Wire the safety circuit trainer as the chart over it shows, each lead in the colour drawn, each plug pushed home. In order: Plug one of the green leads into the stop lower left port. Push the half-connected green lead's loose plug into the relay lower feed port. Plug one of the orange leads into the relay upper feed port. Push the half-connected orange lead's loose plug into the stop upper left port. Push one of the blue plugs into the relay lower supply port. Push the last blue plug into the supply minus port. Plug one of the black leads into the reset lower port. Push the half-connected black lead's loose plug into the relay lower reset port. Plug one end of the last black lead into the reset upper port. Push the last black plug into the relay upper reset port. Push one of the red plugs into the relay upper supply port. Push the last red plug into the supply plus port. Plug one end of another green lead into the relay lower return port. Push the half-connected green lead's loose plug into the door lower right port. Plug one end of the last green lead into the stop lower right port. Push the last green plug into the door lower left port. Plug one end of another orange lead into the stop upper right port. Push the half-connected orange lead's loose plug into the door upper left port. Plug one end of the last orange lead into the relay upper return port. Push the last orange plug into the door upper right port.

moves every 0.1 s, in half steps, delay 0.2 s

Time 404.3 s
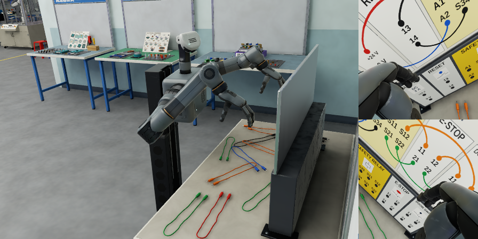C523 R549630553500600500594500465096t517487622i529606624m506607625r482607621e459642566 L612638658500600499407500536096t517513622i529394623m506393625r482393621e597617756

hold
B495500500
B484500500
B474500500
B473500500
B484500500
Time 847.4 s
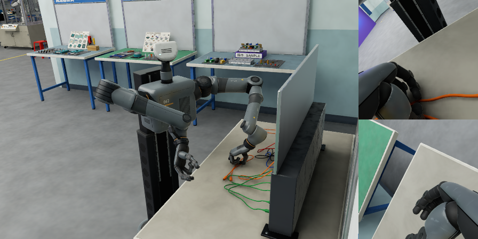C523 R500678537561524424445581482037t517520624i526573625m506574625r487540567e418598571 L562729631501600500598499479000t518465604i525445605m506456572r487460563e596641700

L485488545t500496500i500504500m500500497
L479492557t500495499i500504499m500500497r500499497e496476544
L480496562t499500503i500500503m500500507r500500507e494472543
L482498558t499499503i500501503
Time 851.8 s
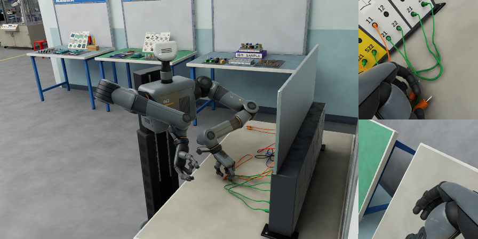C523 R500678537561524424445581482037t517520624i526573625m506574625r487540567e418598571 L541725595500600500420500561012t517473607i526434609m506456575r487460566e585670675

L501506502501500502500
hold
hold
Lt500498501i500502501
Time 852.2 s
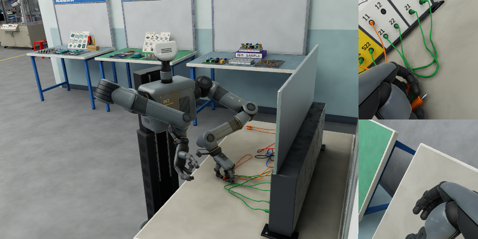C523 R499678537561524424445581482037t517520624i526573625m506574625r487540567e418597571 L541728595500600499420500561011t518473607i526434608m506456575r487460566e584671676

Lt500496501i500504501
L500506503
Lt500497500i500505500
Li500505500
Lt500498500i500505500
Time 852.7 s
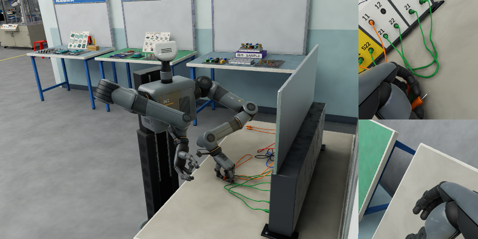C523 R499678537561524424445581482037t517520624i526573625m506574625r487540567e418598571 L541728595500600499420500561008t518471607i525437609m506456575r487460566e584671676

Li500504501
Lt500500499i500501499
Lt501496498i500504497m500500497r500500497
Lt501493497i500506496
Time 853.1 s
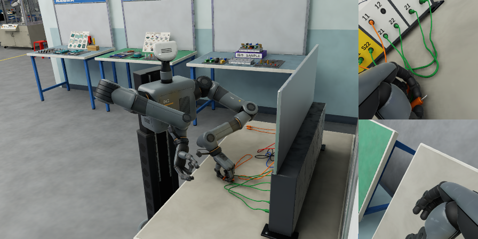C523 R499678537561524424445581482037t517520624i526573625m506574625r487540567e418598571 L541728595500600499420500561003t518469607i525442609m506456575r487460566e584671676

Lm500500497r500500497
L497498505t501492498i500507498m500500497r500500497
L492494509m500500497r500500497
L479492519500496500500i499507497m500500497r500500497e498500494
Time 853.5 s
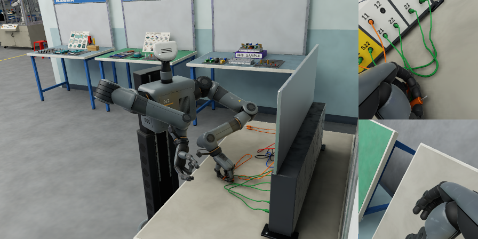C523 R499678537561524424445581482037t517520624i526573625m506574625r487540567e418598571 L540728595500600500420500561001t517467606i525443607m506456572r487459564e584671676

L467494526500494500500t502492497i499508496m500500497r500500497
L461498531500494500500
L464502531m500500497r500499498
L475504523500496500500
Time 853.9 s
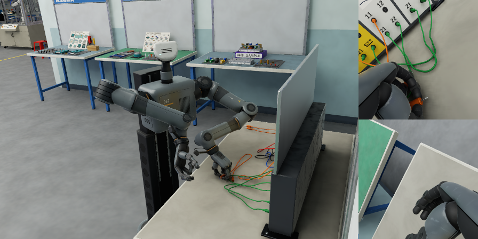C523 R500678536561524424445581482037t517520624i526573625m506574625r487540567e418598571 L538727598500600500419500559000t517467606i525444608m506456568r487459560e584672675

L486508514
L494506505t503491497m500499498r500499498
hold
hold
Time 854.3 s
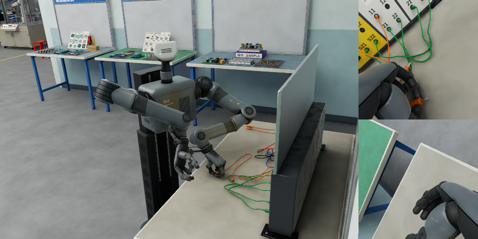C523 R500678537561524424445581482037t517520624i526573625m506574625r487540567e418598571 L531728604500600500417500556000t516467606i525444608m506456565r487458558e581675675

Lt502494498i499506497
Lt501498499i500502499
Lt500501500i500499500m500500501r500500501
Lt500501500i500499500
Lt500502500i500498500
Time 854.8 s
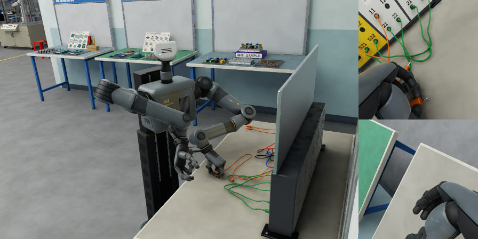C523 R500678537561524424445581482037t517520624i526573625m506574625r487540567e418598571 L531728604500600500417500556000t516466606i525444608m506455564r486458556e581675675

Lt500503500i500498500
Lt501506500i501493500m500501501r500501501
Lt501510502i501489501m500501505r500501505
Lt501510503i501488501m500500506r500502506
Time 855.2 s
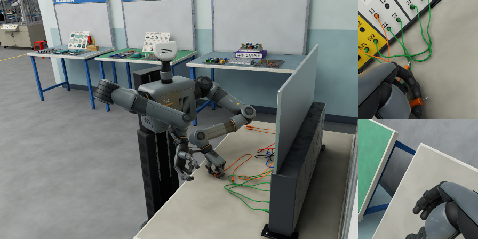C523 R499678537561524424445581482037t517520624i526573625m506574625r487540567e418598571 L530728604500600500417500556003t516468606i525442608m506455564r486458557e581675675

Lt502508502i501490502m500500506r500501506
L501500502m500500505r500501505
R502500499 L498488501t501501500i500499500m500501504
R503500500502500499500 L500474500502502499500t500495499i500505499m500500501r500500501
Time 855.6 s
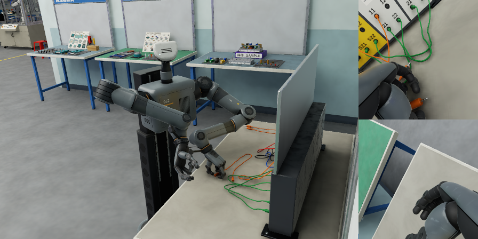C523 R499678537561524424445581482037t517520624i526573625m506574625r487540567e418598571 L531728604500600500417500556016t517477607i526431608m506456570r487459562e581675675

L499460498502512499500t500490498i499510497m500500497r500500497e513476497
L499458498500524500500t500490498i499510497m500500497e521464504
L499468498500542500500t499501500i500499501m500500502r500500502e531456519
L498480497500560500500t499502501i500499502m500500503r500500502e537450534
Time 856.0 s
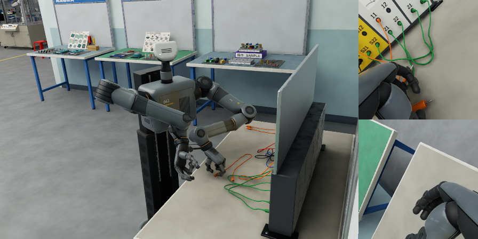C523 R500678537561524424445582482037t517520624i526573625m506574625r487540567e418598571 L530724604500600500418500558016t518477607i526431608m506456573r487460566e582673674

L498488497501568502500t499504501i500495502m500500503r500500503e536446543
L498490497501570502500t500502501e532446546
R500500500 L496490495500572503500e527446547
L495494497500572503500e524446543
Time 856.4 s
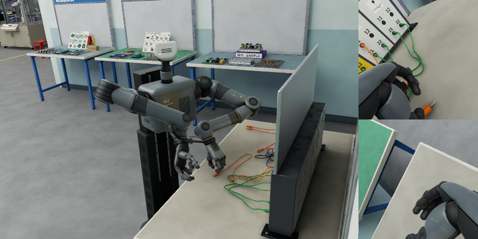C523 R500678537561524424445582482037t517520624i526573625m506574625r487540567e418598571 L530718603500600501449500586011t517474607i526435608m506456574r487460566e589663680

L496494498500572503500
L498494497498570501500
L496496495501570502500
L496498495501572502500e507434492
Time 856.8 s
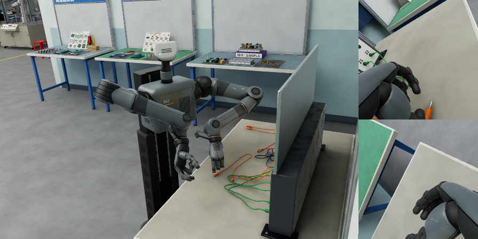C523 R500678537561524424445582482037t517520624i526573625m506574625r487540567e418598571 L529716603501600501499499600014t517475608i526432609m506456575r487460567e594652688

L496498495501572502500
L498498497501570502500
L498500497501566502500
R500500500 L498498494501562502500e486430450
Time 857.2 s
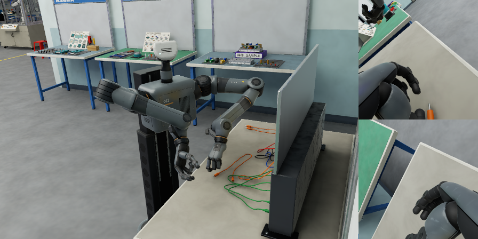C523 R500678537561524424445582482037t517520624i526573625m506574625r487540567e418597571 L528716602501600500550499587014t517475608i526432609m506456575r487460567e596638687

L499500493501560502500e488472459
L496502495501564502500
L493502498501568502500
L493502498501570502500
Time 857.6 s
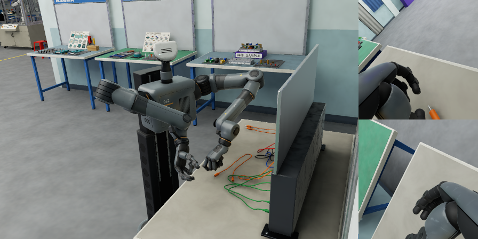C523 R500678536561524424445582482037t517520624i526573625m506574625r487540567e418598571 L528716601501600500584499555014t517475608i526432609m506456575r487460567e593626678

L493506498503572500500
L492506496503572500500e479534445
L493508495503572500500e473526440
L496508495502572499500e470524442
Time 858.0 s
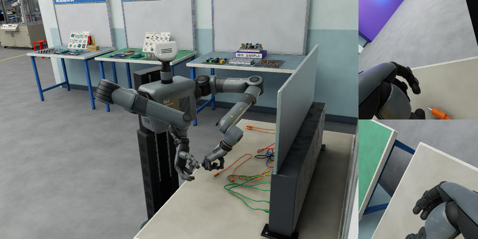C523 R500678537561524424445582482037t517520624i526573625m506574625r487540567e418598571 L526717601500600499600500507014t517475608i526432609m506456575r487460567e591634670

L496508498500564500500e470520450
L496506498500550500500e474514462
L499504498502532499500
hold
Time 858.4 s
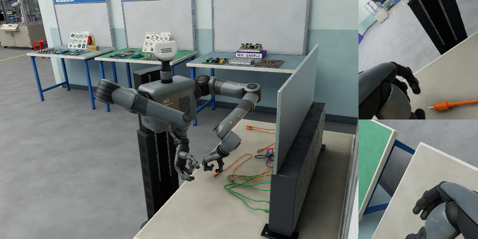C523 R500678536561524424445582482037t517520624i526573625m506574625r487540567e418597571 L525718600500600499590500457014t517475608i526432609m506456575r487460567e585639659

hold
hold
hold
hold
Re491510505 L510524513500488500500
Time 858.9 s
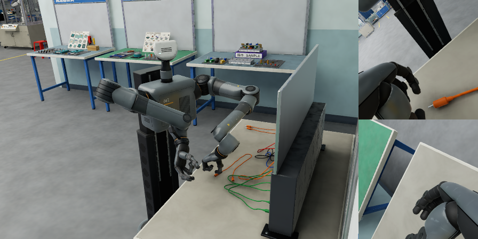C523 R500678536561524424445582482037t517520624i526573625m506574625r487540567e419597571 L525719599500600500583500445014t517475608i526432609m506456575r487460567e583641655

L519546523500478500500
L516550520498484501500
L508536507498494501500
L501524502500498500500
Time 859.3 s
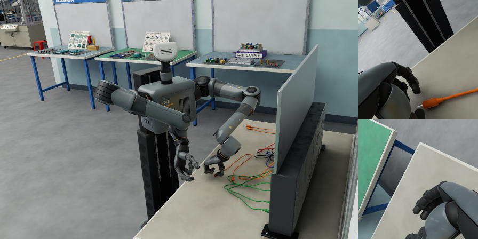C523 R500678536561524424445582482037t517520624i526573625m506574625r487540567e418598571 L527725602500600500588500453014t517475608i526432609m506456575r487460567e585644659

hold
Li500500501
hold
Lt500498501i500501501
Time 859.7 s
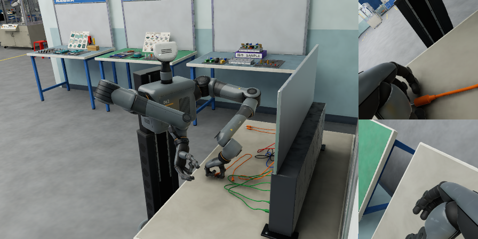C523 R500678537561524424445582482037t517520624i526573625m506574625r487540567e418598571 L528728603500600500589500454013t518475607i526433608m506456575r487460567e585646660

Lt500496501i500504501
hold
Li500504501
Lt500498500i500504500
Lt499498500i499504500
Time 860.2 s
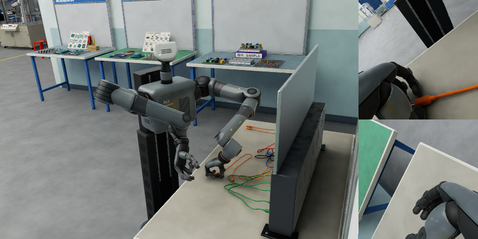C523 R500678537561524424445582482037t517520624i526573625m506574625r487540567e418598571 L528728603500600500589500454009t518472607i525436608m506456575r487460567e585646660

Lt499498501i499504501
Lt500498501i500504501
Lt500498501i500504501
Lt500497501i500504501
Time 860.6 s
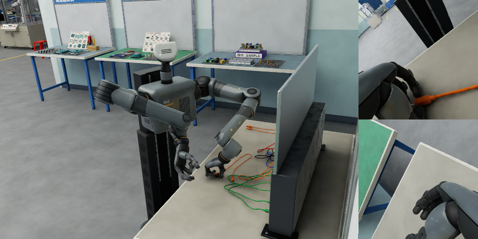C523 R500678537561524424445582482037t517520624i526573625m506574625r487540567e418598571 L528728603500600500589500454004t517469607i525441608m506456575r487460567e585646660

Lt500500499i500501500
Lt500497499i500503498m500500498r500499498
Lt501493497i500506496m500500497r500500497
Lt501492497m500500497
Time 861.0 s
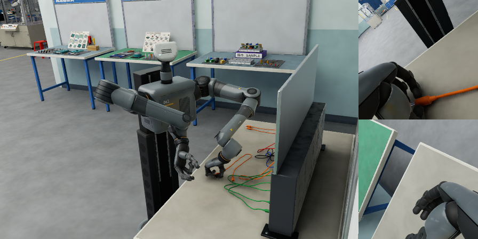C523 R500678537561524424445582482037t517520624i526573625m506574625r487540567e418598571 L528728603500600500589500454002t517469607i525444608m506456575r487460567e585646660

L500504500t501492498i499507497m500500497r500500497
L500492500m500500497r500500497
L501478502500498500500m500500497r500500497
L508448504498490501500t502492497i500508496m500500497r500500497e517468525
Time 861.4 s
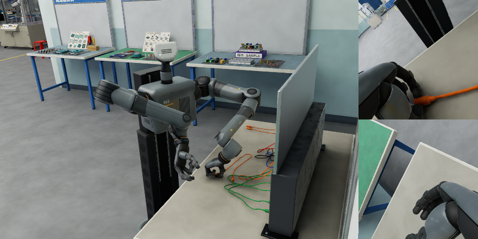C523 R500678537561524424445582482037t517520624i526573625m506574625r487540567e418598571 L528728603500600500589500454000t517467606i525444607m506456571r487460563e585646660

L515420509497478502500e526452543
Re500502500 L527396514495464504500t502491497m500500497r500499497e536436571
L533384519494452505500e535430592
L536376520491448505500m500500497r500499498
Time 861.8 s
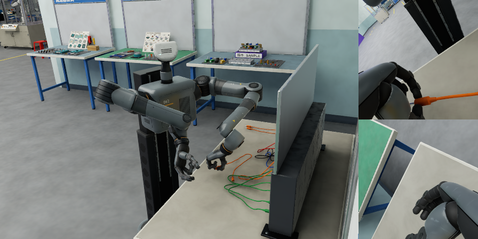C523 R500678536561524424445582482037t517520624i526573625m506574625r487540567e418598571 L530715604499600498594500465000t517467607i525445608m506456567r487460559e589640665

L537376521491448505500
L537376521492446503500
L536374520492446503500m500499499r500499499e492436609
L535378521492446503500e481440605
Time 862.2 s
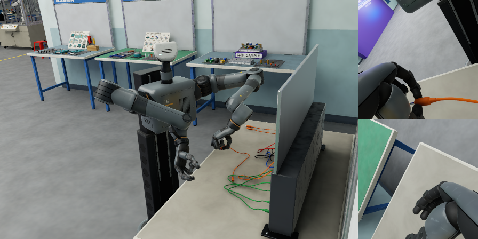C523 R500678537561524424445582482037t517520624i526573625m506574625r487540567e418598571 L538689608498600491600502503000t516466607i525445608m506456564r487459557e595625687

L536376520491448502500e474452602
L536376520487456500500e470464590
L537378521484466500500e466472583
L539380523480482498500
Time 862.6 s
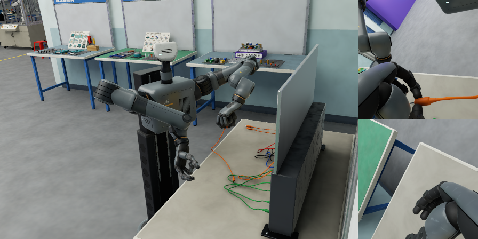C523 R500678537561524424445582482037t517520624i526573625m506574625r487540567e418598571 L546662612502599484591505540000t516466607i525445608m506455563r486458556e591613710

L539378523476494496500
L539380523475498494500
L540380522475500494500
L541380523475502494500
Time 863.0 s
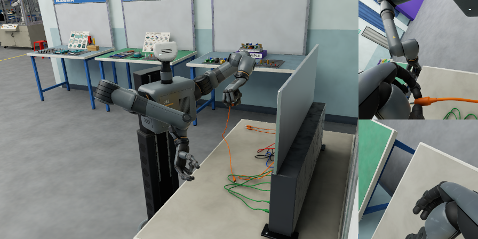C523 R500678537561524424445582482037t517520624i526573625m506574625r487540567e418598571 L554636617507595468586511550000t516466607i525445608m506455563r486458556e584609726

L539380523475502494500
L537380521475500494500
L532382518475500494500
L519384511478500495500
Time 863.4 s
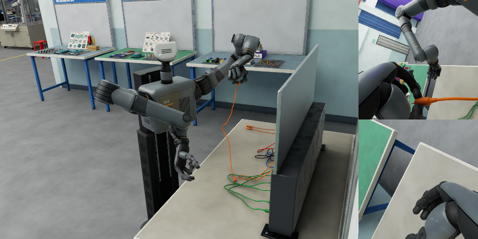C523 R500678537561524424445582482037t517520624i526573625m506574625r487540567e418598571 L563610621511586451587516547000t516466607i525445608m506455563r486458556e580608733

L508384504481500495500
L503386500481500495500e508478468
L500386500481500495500
L497384500481500495500
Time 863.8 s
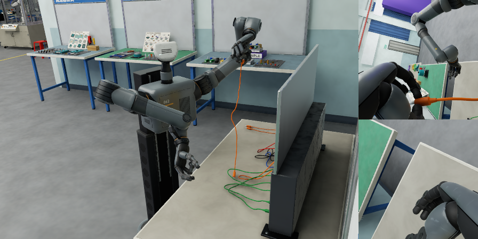C523 R500678537561524424445582482037t517520624i526573625m506574625r487540567e418598571 L567587623513578439587520545000t516466607i525445608m506455563r486458556e581606730

L498390501482500497500
L500410500485498497500
L500434500488498497500
L500466500
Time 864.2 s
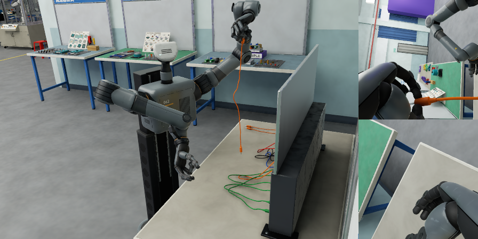C523 R500678537561524424445582482037t517520624i526573625m506574625r487540567e418598571 L567560623515567428588524541000t516466607i525445608m506455563r486458556e582600721

hold
hold
hold
hold
